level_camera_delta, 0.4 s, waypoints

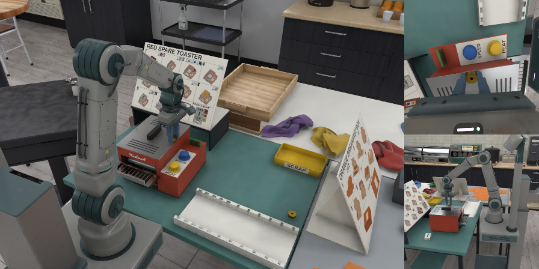R -105 724 1008, 0 100 -1, -52 0 -86, 25. Base. Camera 913, 0 58 82, 100 0 0

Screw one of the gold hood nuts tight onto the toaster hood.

R499501501500592500492 B500500500
